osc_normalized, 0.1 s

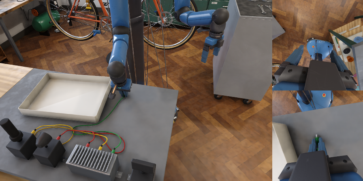R 286 -363 876, -20 24 -95, 78 63 0, 11. L 446 115 982, 0 0 -100, 0 -100 0, 94. Base. Camera 914 -737 1573, -59 43 -68, 61 79 -4

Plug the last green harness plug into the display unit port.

[0.027, -0.008, 0.051, -0.035, -0.015, -0.028, 1.00, 0.000, 0.000, 0.000, 0.000, 0.000, 0.000, -1.00, 0.000, 0.000, 0.000]
